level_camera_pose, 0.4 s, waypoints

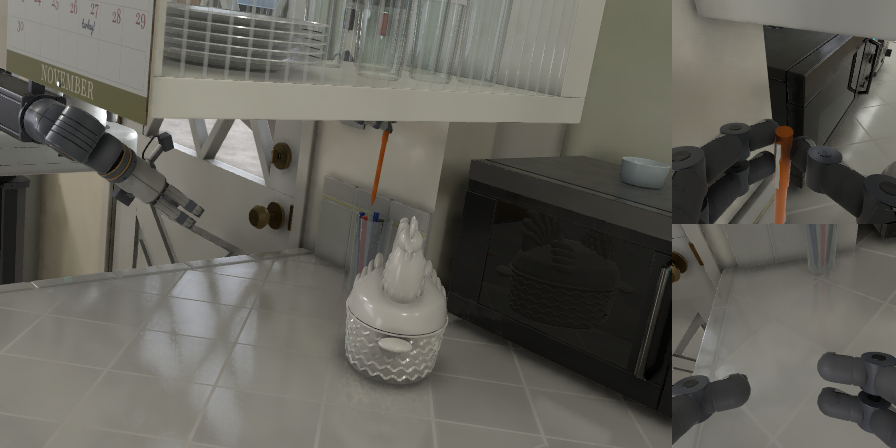R -204 359 1306, 59 54 60, 65 12 -75, 37, tips 0 -28 129, 12 27 130, -12 27 131. L 116 193 1474, 91 33 -24, -28 9 -96, 5, tips 0 11 145, 12 -10 146, -12 -11 147. Camera 1436, 3 26 97, 99 -13 0
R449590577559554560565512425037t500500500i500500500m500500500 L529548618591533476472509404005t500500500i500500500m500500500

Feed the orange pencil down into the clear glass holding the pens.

L530551619592532476472510405000t500491496i500507497m500508497
